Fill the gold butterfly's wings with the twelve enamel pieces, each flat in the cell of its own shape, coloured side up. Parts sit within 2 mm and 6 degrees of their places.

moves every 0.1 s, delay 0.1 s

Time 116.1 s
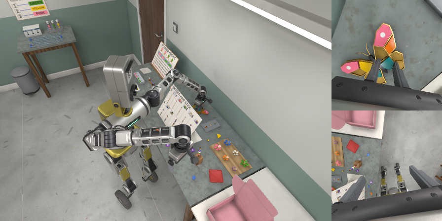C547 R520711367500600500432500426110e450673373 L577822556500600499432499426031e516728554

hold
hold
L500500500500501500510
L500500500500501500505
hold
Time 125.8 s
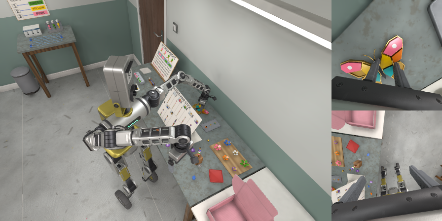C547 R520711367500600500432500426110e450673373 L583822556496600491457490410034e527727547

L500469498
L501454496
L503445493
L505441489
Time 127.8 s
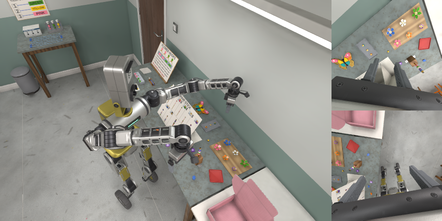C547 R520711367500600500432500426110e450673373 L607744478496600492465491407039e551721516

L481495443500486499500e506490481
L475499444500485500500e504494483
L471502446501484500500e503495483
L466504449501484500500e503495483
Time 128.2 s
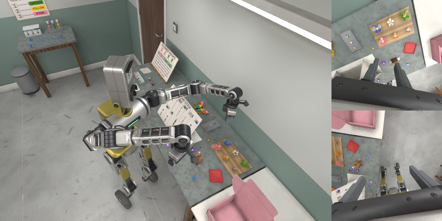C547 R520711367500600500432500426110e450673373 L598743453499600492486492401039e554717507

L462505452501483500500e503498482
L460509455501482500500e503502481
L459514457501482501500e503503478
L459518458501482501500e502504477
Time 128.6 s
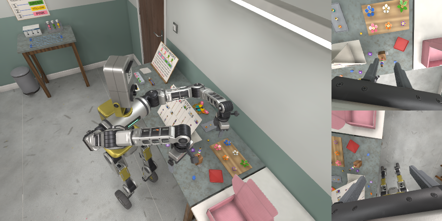C547 R520711367500600500432500426110e450673373 L579747429501600495515495401039e556716496

L460523460501482501500
L463530463501482501500
L466537466501482500500
L470544470501483500500
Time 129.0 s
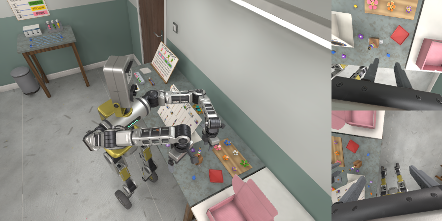C547 R520711367500600500432500426110e450673373 L563760412502600497541497409039e557720484

L474549474500484501500
L479553479500484501500
L483557484501484501500
L488559488501486501500
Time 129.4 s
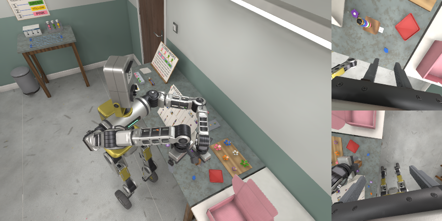C547 R520711367500600500432500426110e450673373 L554780403501600498560498420039e556727477

L491559491500487500500
L495556494500489500500
L497550497500491501500
L498539499500494500500
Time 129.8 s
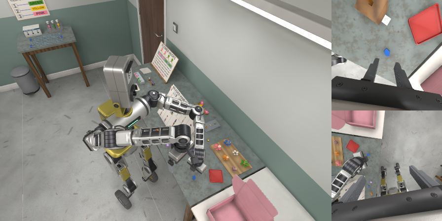C547 R520711367500600500432500426110e450673373 L551806399500600500574500432039e554740471

L499529500500496500500
L500515499
hold
L500500500
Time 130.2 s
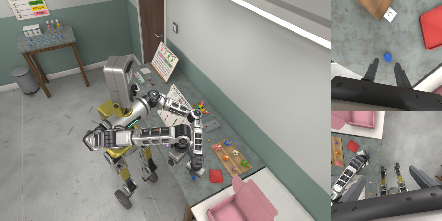C547 R520711367500600500432500426110e450673373 L550816399500600500577500436039e551746469

hold
L501501501
L501508501
L502515500500501500494
L501516500
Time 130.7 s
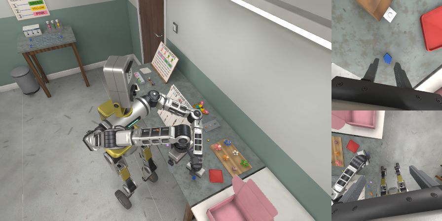C547 R520711367500600500432500426110e450673373 L550819399500600500577500436039e551747470

L500512500
L500507500
L500503500
L500501500
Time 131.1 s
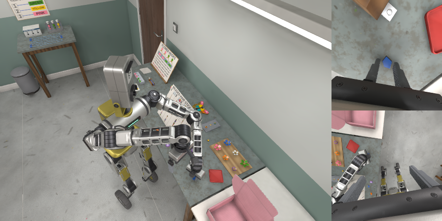C547 R520711367500600500432500426110e450673373 L551823399500600500576500435033e550749469

hold
L500500500500500500485
hold
hold
hold
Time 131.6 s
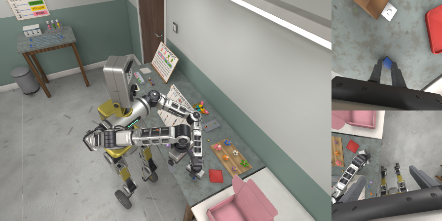C547 R520711367500600500432500426110e450673373 L551823399500600500576500435022e550749469

hold
L500500500500500500494
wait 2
L500486501500502500500
L501469502500504500500
L504454503500508500500
L507446506500513500500
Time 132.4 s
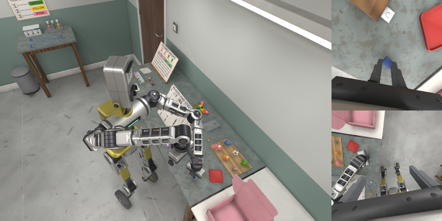C547 R520711367500600500432500426110e450673373 L551814399500600499573500432022e553744471

L512443512500516500500
L518445518500517500500
L526452525500519500500
L532459530501520500500
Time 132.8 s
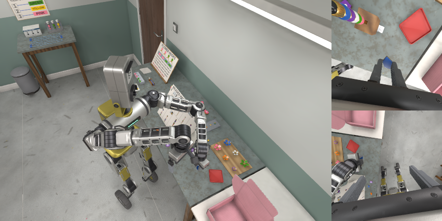C547 R520711367500600500432500426110e450673373 L558790406500600499554499416022e556732481

L537467535501521501500
L540475538500522501500
L543484541500523500500
L544491542500523499500
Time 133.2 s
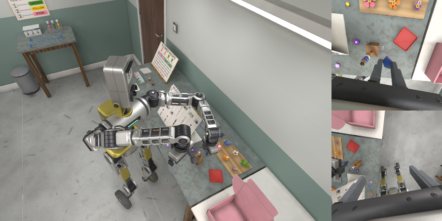C547 R520711367500600500432500426110e450673373 L572777420499600499528499404022e557728491

L545496543500523499500
L544500544500523500500
L541503546500523500500
L538504548500523499500
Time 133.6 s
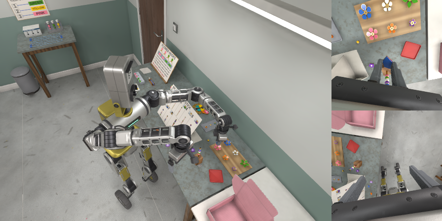C547 R520711367500600500432500426110e450673373 L591775439499600499494499400022e556727502

L534505551500522499500
L530507553500521500500
L523509556500520500500
L516510558500518499500
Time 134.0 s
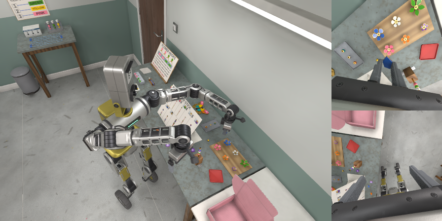C547 R520711367500600500432500426110e450673373 L606777462499600499462499408022e553727511

L509511560500516499500
L503512560500514500500
L497513560501509500500
L491514559501505500500
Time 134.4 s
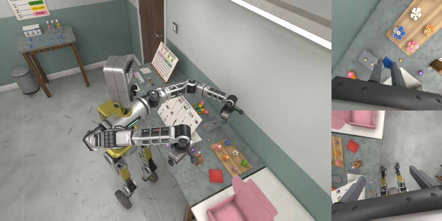C547 R520711367500600500432500426110e450673373 L610782489499600499440499420022e547727525

L485514558
L481514557
L478515556
L476516555
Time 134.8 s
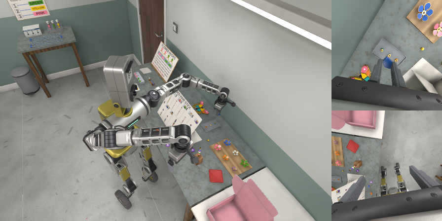C547 R520711367500600500432500426110e450673373 L604788515500600500437500423022e537725539

L474516554e472492525
L474517553e472495521
L474519552e475495517
L474520553e480495513
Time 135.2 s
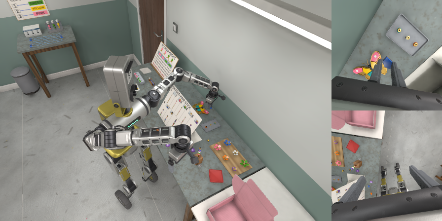C547 R520711367500600500432500426110e450673373 L592796539500600500437499423022e524721550

L474523551e483497510
L475526549500500500500e487500507
L478528542e493504504
L482529533e498506501
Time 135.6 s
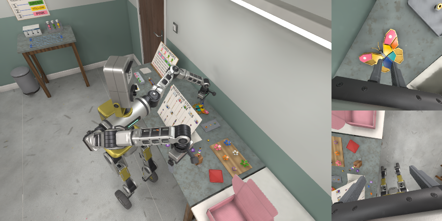C547 R520711367500600500432500426110e450673373 L579808564499600499437499423022e515721555

L487528521e503508499
L492524512
L496514505
hold
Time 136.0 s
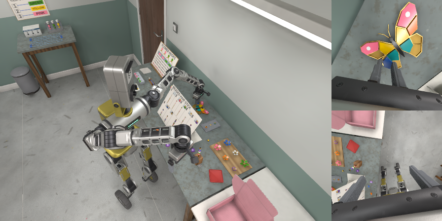C547 R520711367500600500432500426110e450673373 L574818572499600499437499423022e517723554

hold
hold
L499501501
L498503502
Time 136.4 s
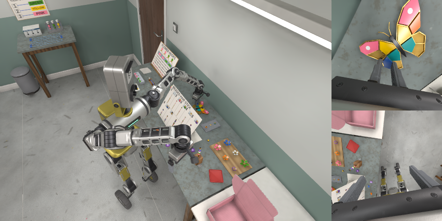C547 R520711367500600500432500426110e450673373 L573820572499600500437499423022e517724554

L498504502
L499504501
L499504500
L499504500
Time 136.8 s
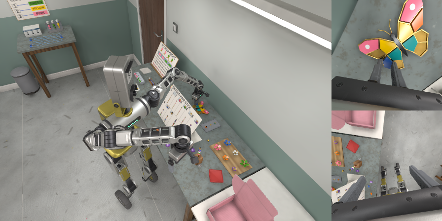C547 R520711367500600500432500426110e450673373 L573821573499600500437499423022e517724554

L499504501
L500503500
L500503500
hold
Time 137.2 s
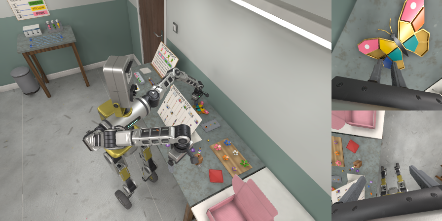C547 R520711367500600500432500426110e450673373 L572822573500600500437499423022e518725554

hold
L500500500
L499498500
L499498500
